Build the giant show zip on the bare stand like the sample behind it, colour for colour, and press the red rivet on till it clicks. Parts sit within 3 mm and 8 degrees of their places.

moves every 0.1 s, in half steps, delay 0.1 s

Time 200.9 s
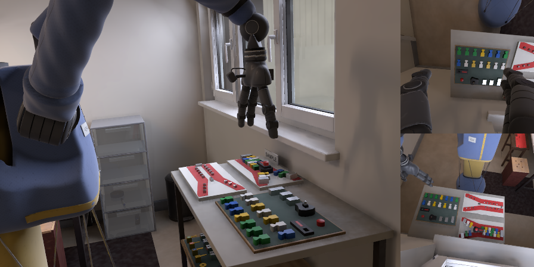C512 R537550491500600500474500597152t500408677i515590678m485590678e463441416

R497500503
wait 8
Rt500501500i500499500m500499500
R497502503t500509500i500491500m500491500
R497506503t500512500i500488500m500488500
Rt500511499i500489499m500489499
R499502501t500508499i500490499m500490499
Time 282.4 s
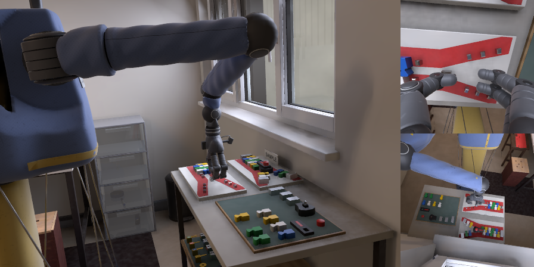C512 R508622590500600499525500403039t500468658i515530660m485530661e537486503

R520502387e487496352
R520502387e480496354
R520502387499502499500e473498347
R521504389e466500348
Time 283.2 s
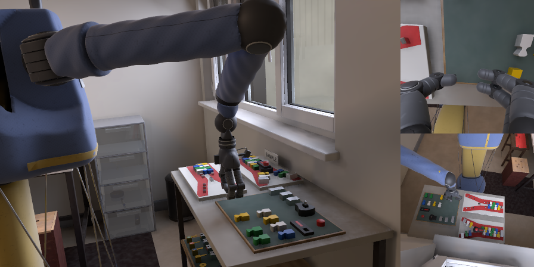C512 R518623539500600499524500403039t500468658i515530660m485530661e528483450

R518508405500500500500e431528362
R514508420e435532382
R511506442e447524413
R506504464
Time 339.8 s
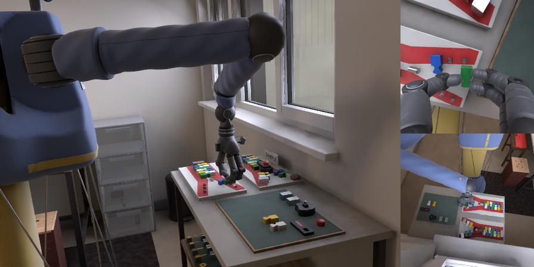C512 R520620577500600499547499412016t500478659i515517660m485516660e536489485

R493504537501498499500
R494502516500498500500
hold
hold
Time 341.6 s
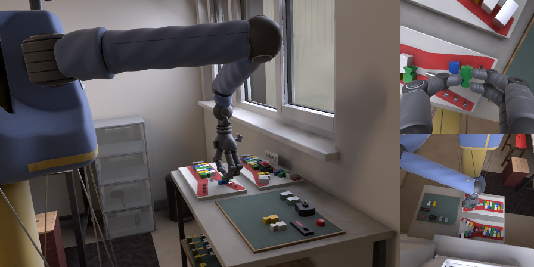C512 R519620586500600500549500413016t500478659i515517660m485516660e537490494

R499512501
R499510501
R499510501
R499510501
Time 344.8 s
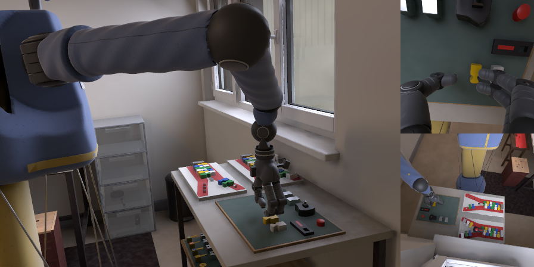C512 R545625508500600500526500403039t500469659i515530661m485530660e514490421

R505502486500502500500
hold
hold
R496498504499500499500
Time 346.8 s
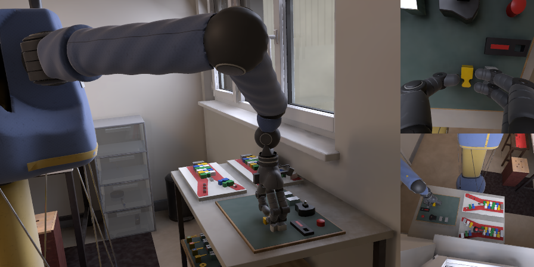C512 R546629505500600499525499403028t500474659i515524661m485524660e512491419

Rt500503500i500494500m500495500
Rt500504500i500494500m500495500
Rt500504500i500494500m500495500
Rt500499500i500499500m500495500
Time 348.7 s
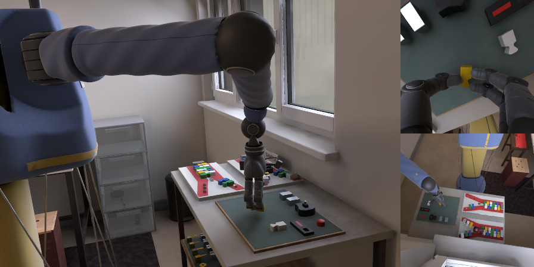C512 R537623521500600499462500408016t500478659i515516661m485515660e517493427

R462490568501576501500e514512526
R459492568500576500500e515514528
R460492569500576500500
R462494568500576503500
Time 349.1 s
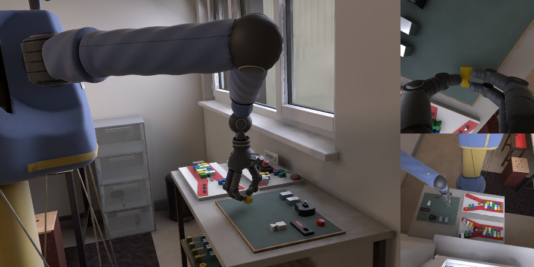C512 R528621536500600500418500443016t500478659i515516661m485515660e524493439

R462494568500576503500
R460496567500578500500e511518529
R462496568500578500500e511514529
R462498568500576500500e511514535
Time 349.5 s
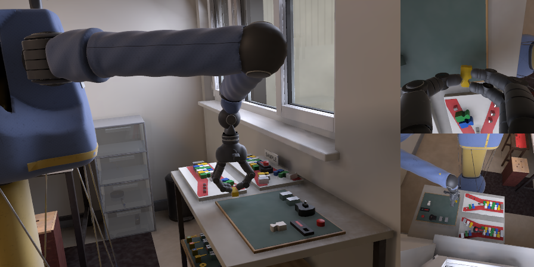C512 R520620550500600500400500499016t500478659i515516661m485515660e529496452

R459498568500576500500
R460494569500578500500
R460498567501576501500
R462500568501576501500
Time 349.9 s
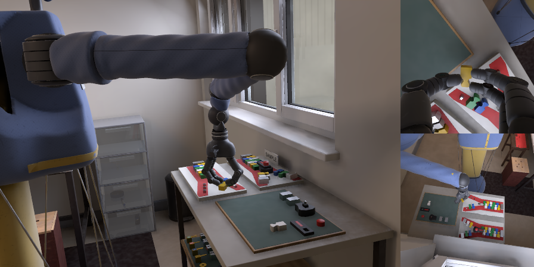C512 R512619565500600500416500554016t500478659i515516661m485515660e533499468

R462502568500578500500e506518538
R460502569500580500500e504516542
R460502569500578500500e504510539
R461506562501568501500e504476542
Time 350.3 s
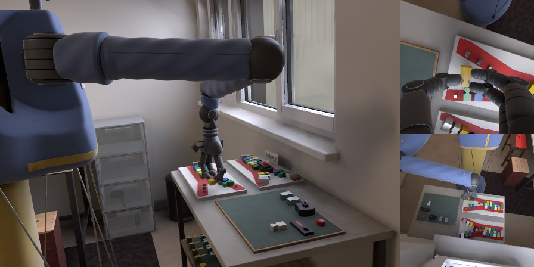C512 R504619580500600500461500592016t500478659i515516661m485515660e536503485

R469506551501556501500e503452541
R479502535500540500500e502460518
R487502520500524500500
R493502507501512501500e502488474
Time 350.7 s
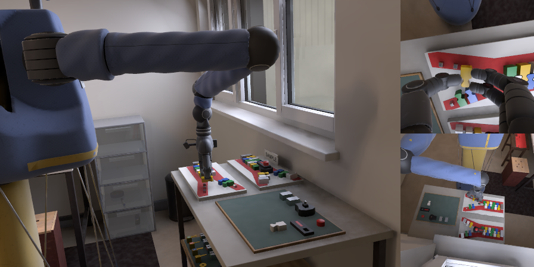C512 R498620590500600500498500600016t500478659i515516661m485515660e537496501

Re500492467
hold
R499500501
hold
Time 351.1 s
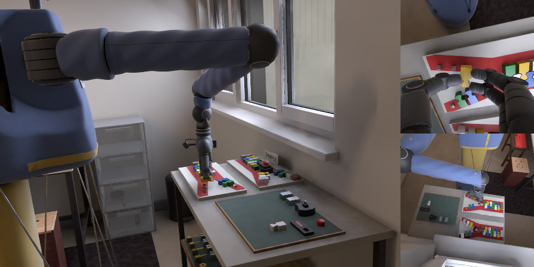C512 R498620590499600501501499600016t500478659i515516661m485515660e537494503

R499506501
R499512501
R499512501
R499512501
R497512503t500506497i500493497m500498500
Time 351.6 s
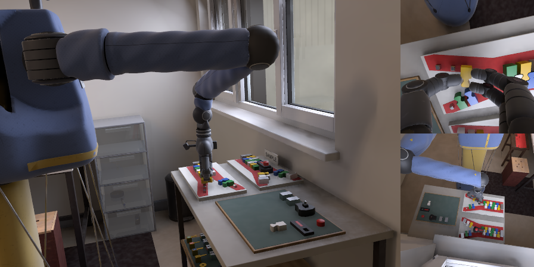C512 R498622590499600501501499600016t500478659i515516661m485515660e537495502

R496512502
R496512502
R499512501
R499510501
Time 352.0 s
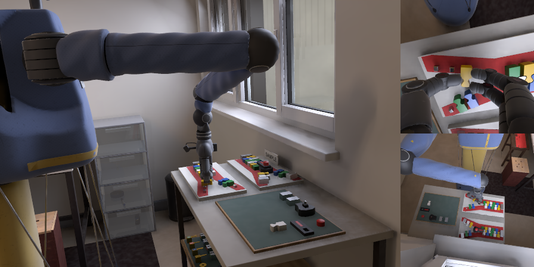C512 R498625590499600501501499600016t500478659i515516661m485515660e537497503

hold
hold
hold
R499502501t500503499i500497499m500499500
Rt500499500i500501500m500501500
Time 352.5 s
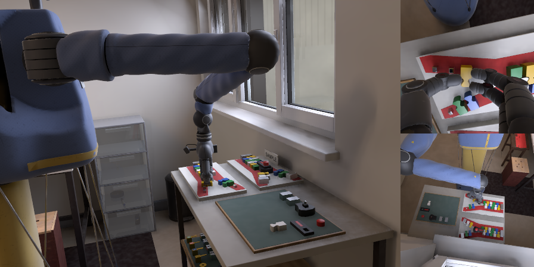C512 R498626590499600501501499600016t500478659i515516661m485515661e537498503

Rt500498500i500502500m500502500
R496496502t500496500i500504500m500504500
R497492500t500494500i500508500m500508500
R503486491t500490500i500513499m500513500
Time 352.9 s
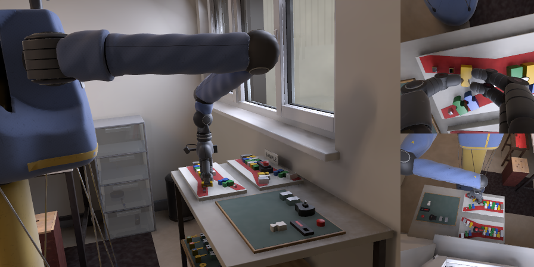C512 R498626590499600501501499600019t500476659i515518661m485517661e537498503

R510484477499498501500t500494500
R526486445499496501500i500506499
R542490414500494500500t500500499m500503499e493484357
R551492395500492500500e486484342
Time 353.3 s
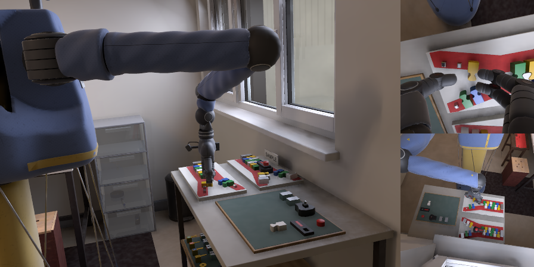C512 R501622584499600500499500600039t500468659i515530661m485529661e537495495

R553494393500492500500e477488342
R553498393500492500500e469488348
R553500393499490499500
R554500395499492499500
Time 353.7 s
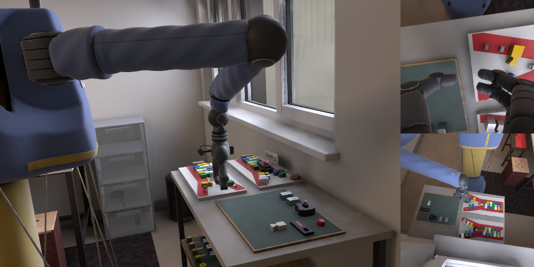C512 R513621560499600501493499600040t500468658i515530660m485530660e533491467

R554500395499492499500e449496358
R554502395499492499500e445496368
R554502395499492499500e441500375
R554504395499492499500e439500381
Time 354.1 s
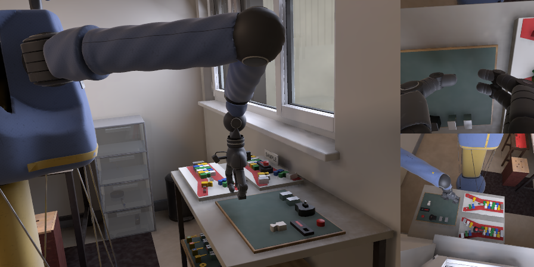C512 R526621537499600501486499599040t500468658i515530660m485530660e525489442

R554506395499492499500
R553508396499492499500
R550510396499492499500
R546508406499494499500e445506424
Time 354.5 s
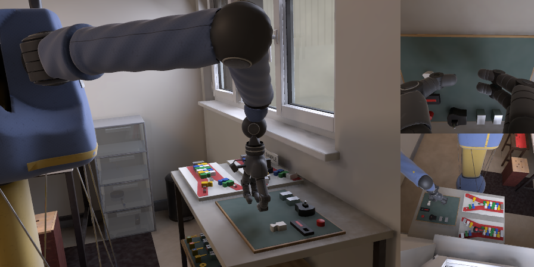C512 R539622513499600501480499598040t500468658i515530660m485530660e514489421

R538508424499494499500e455506442
R529504448e466510457
R516504468499498499500e475506468
R505502486
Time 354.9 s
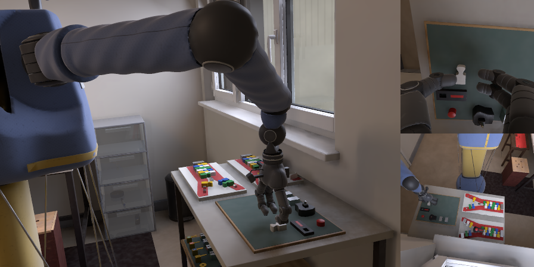C512 R548624495499600501476499597040t500468658i515530660m485530660e506489410

hold
hold
hold
R499514504t500506500i500495500m500495500
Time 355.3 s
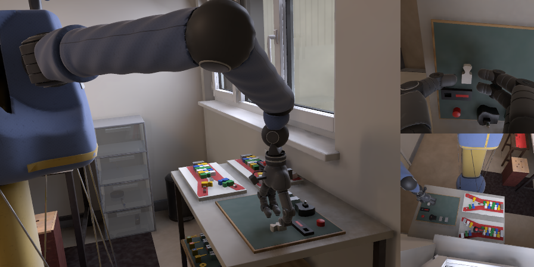C512 R549624493500600500475500597040t500468658i515530660m485530660e505489409

R499526504
R497522503i500495500m500495500
R496510502t500503500i500495500m500495500
Ri500495500m500495500
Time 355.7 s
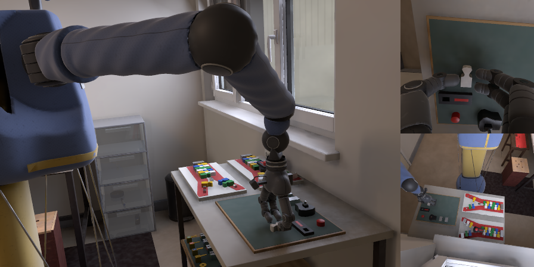C512 R549628493499600500475500597029t500474658i515525660m485525660e506491410

Rt500502500i500495500m500495500
Rt500503500i500495500m500495500
Rt500504500i500495500m500495500
Rt500504500i500495500m500495500
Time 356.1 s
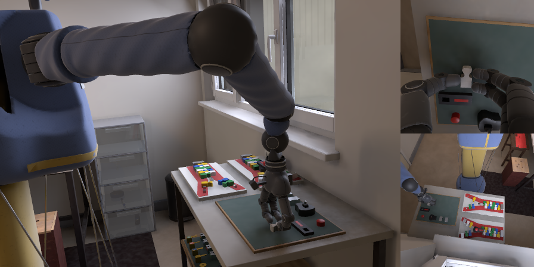C512 R549628493500600500475500597020t500477658i515519660m485519660e506491410

Rt500504500i500495500m500495500
Rt500499500i500495500m500501500
Rt500501499i500499499m500499499
Rt500503498i500498498m500498499
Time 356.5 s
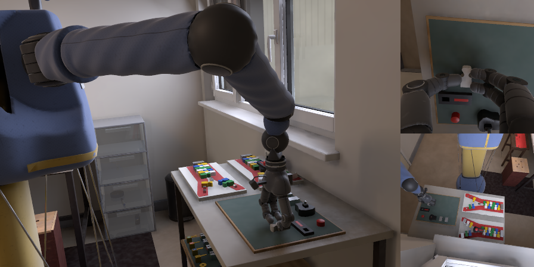C512 R549628493500600500475500597016t500478659i515515661m485517660e506491410

Rt500506497i500498497m500496498
Ri500497498
Ri500496498m500495498
R497498503
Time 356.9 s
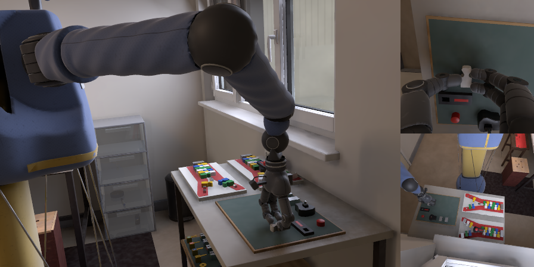C512 R549628493500600500475500597016t500478659i515515660m485517660e506491410

R495490509500494500500
R488482519500484500500
R472480545500460500500
R457482572499436501500e519492523
